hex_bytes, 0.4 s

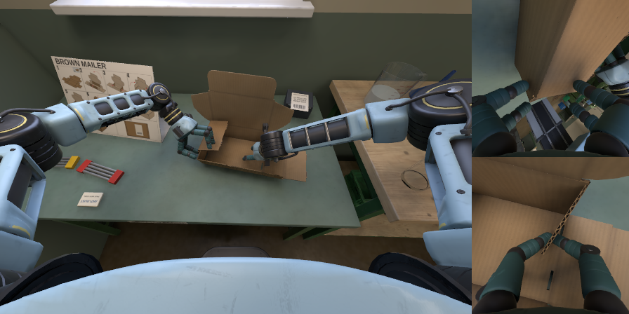R 102 563 378, 0 88 47, 100 -1 3, 0, tips 22 -4 130, 19 9 131, -19 68 128, -19 -67 125. L -112 492 343, 58 71 -39, 81 -56 17, 59, tips 19 39 121, 19 -37 119, -19 -37 119, -19 37 119. Base. Head 0 57. Camera 583, 0 84 54, 100 0 0

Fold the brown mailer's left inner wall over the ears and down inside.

800800800800800800FFF8008008008008008008008008008008008008167878315A28BC8CD7E28007EC7F3800800800800800800800800800800800800800800
